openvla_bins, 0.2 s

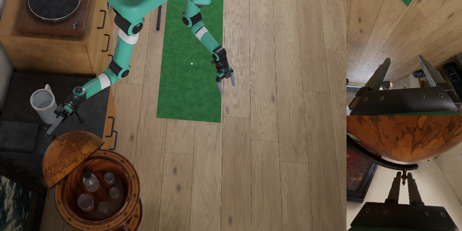R -526 73 1768, -39 69 -61, 53 -38 -76, 17. L 305 -152 2336, 27 70 66, 76 -58 30, 80. Base. Camera 2093, 4 -42 -91

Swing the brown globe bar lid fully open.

117 123 141 114 140 121 3 128 128 128 128 128 128 255 128 128 128
